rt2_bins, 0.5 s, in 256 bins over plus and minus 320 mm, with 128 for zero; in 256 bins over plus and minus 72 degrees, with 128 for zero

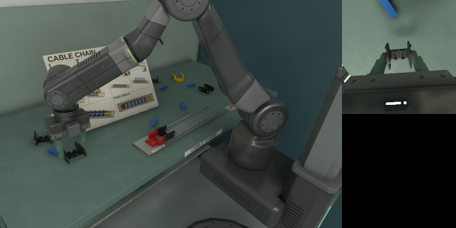R 372 487 75, 0 0 -100, 2 -100 0, 56. Base. Camera -262 686 593, 63 -59 -52, -65 -76 8

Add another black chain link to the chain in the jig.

0 124 75 134 126 128 77 148 128 128 128
